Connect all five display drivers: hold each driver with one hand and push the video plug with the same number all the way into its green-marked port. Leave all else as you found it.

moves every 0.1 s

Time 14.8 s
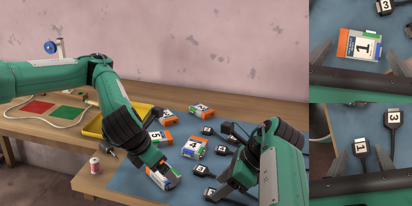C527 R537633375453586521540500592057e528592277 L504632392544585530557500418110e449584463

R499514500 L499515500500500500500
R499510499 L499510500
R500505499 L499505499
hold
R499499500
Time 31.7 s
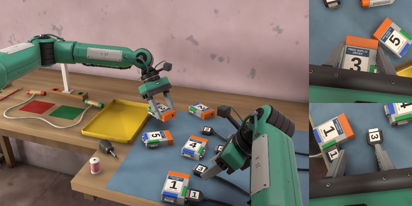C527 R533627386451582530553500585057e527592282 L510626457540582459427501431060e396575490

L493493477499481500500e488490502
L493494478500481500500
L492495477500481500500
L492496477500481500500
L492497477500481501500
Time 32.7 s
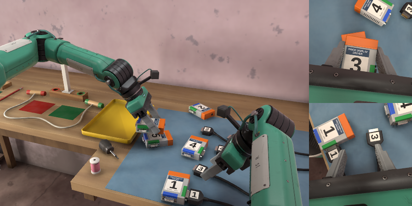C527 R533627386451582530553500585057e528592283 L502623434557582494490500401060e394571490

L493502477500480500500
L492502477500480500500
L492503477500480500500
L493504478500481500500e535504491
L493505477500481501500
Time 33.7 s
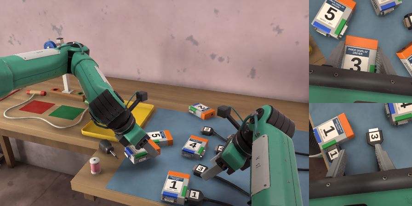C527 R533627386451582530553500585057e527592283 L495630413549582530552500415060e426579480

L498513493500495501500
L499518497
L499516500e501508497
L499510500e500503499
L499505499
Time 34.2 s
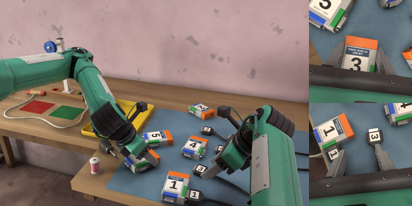C527 R533627386451582531553500585057e527592282 L495637412548582532555501416060e429583478

L499502499500500500500
hold
hold
L499502499499500501517
hold
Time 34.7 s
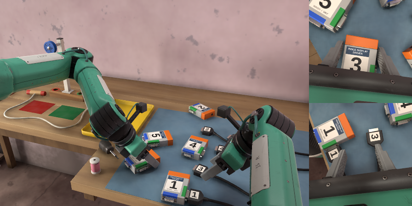C527 R533627386451582531553500585057e527592283 L495638412548582532555501416077e429583478

hold
hold
hold
hold
R499499501 L499486499
R499499502 L499474499
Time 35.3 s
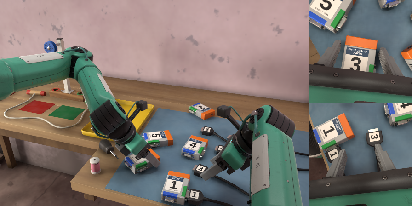C527 R533627387451582531553500585057e527592283 L495634412548582531555500416077e429582478

R499498503 L498474499500505500500
R499498503 L498483499500510501533
R499499504 L497491499499515501500
R500499503 L497496499499517501500e479491511
R500499503 L496498498499519501500
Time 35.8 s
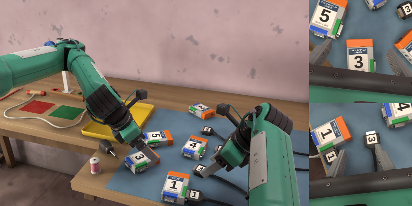C527 R533627389451582530553500585057e527592285 L494628412552583519534500406110e422577482

R499499503500501500500 L496499497499520502500
R499499504 L497499498500520502500
R499499504 L497499498500519502500
R499499504 L497499498499519502500
R499499503 L497499498499519501500
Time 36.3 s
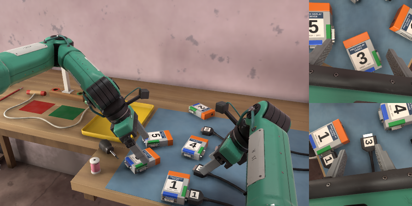C527 R533627391451582531553500585057e527591287 L493628411552585499498500400110e411574487

R499499503 L496499498500519501500e484492505
R500500503 L496499498500520502500
R500500503 L497498498501520502500
R499500503 L497499498501519502500
R499500503 L497499497500519501500
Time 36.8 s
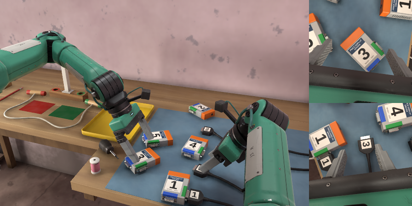C527 R533627394451582531553500585057e527591289 L491628410546587482463500407110e404571489

R499500503 L496499498500519501500
R499500504 L496500498501519502500
R499501503 L497500497501519502500
R500501503 L497500498501520501500
R499501503 L497499498502519501500e503496500
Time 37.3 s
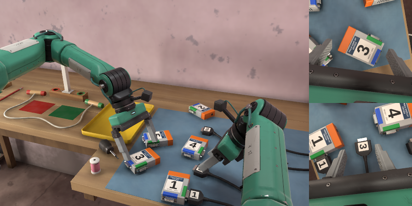C527 R533628396451582531553500585057e527591292 L489628410534589468432500427110e402570489

R499500503 L497499498502518501500
R499500502 L497499497501516501500
R500500502 L497500498501513501500
R499500501 L498500498501509501500
R499500500 L499499498501505500500
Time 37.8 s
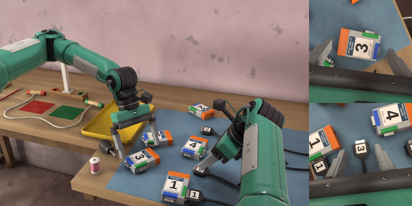C527 R533628398452582531553500585057e526591294 L488629409524590463417500445110e403570489

hold
hold
L499499500500500500500
hold
hold
R499505498 L499505499
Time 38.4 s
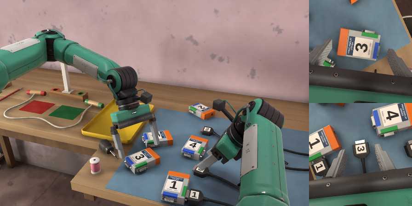C527 R533628398452582531553500585057e526592294 L488628409524590463416500445110e403570489

R499511498 L499511500
R499517498 L499516500
R499518499 L499518499
R499516499 L499515498
R499510499 L499510499
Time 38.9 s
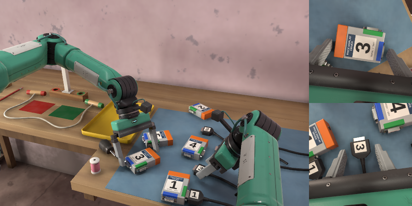C527 R533637397451582531553500585057e525596293 L488637410524590463416500445110e404573489

R500504499 L500505499
hold
hold
R499499499500500500490 L499499499500500501495
hold
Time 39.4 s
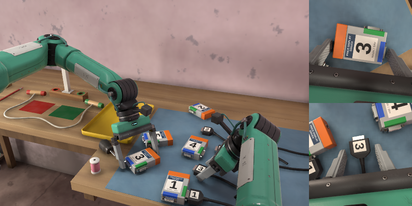C527 R533638397451582531553500585049e525596294 L488638410524590463416500445105e404574489

hold
hold
R500499498500500500481 L500499499500500499480
hold
hold
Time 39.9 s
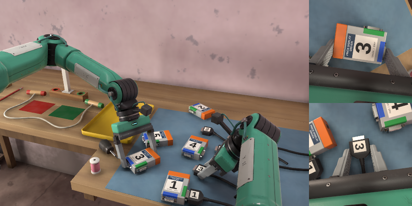C527 R533638397451582531553500585039e525596294 L488638410524590463416500446097e404574489

R499500499
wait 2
R499486499 L500486499e501493500
R498474499 L499474499500499500500e499487501
R494472500500498500500 L498473499500495500500
R488480500500495500500 L497482499500491500500
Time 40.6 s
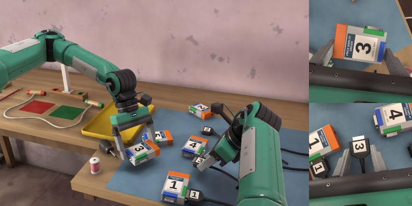C527 R531630398451582529552500586039e526593294 L488630410526590464419500441097e403570489

R483487502500493500500 L498490499500486500500
R480493503500492500500 L498496499500483500500
R478496503500491500500 L497498499500482500500
R478496503500491500500 L496498500500482500500
R478498503500491500500 L496498500500482500500
